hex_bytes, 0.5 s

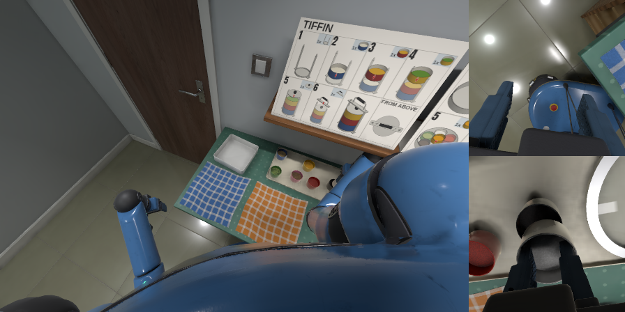R 523 748 346, 0 100 1, 91 0 -41, 28. L -348 748 211, -4 99 14, 96 0 28, 70. Base. Camera 853, 0 83 56, 100 0 0

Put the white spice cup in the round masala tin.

2A69C47F4800800800ADE800800800800800800416800800800
